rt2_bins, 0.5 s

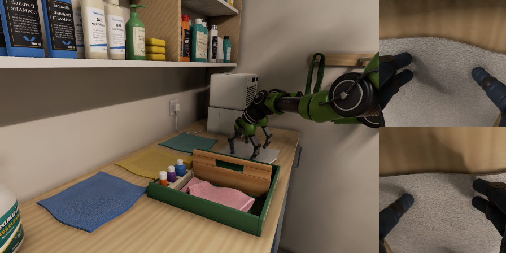R 539 -354 26, 0 0 -100, -99 12 0, 71, tips 0 -45 145, 12 44 147, -12 43 146. L 562 -190 26, 0 0 -100, 99 -14 0, 72, tips 0 45 145, 12 -45 146, -12 -44 146. Base. Camera 371 696 386, 43 -86 -27, -89 -45 2

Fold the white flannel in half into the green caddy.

0 127 128 123 128 128 128 110 128 128 128 128 128 128 128 128 128 128 128 124 128 128 128 109 128 128 128 128 128 128 128 128 128 128 128 128
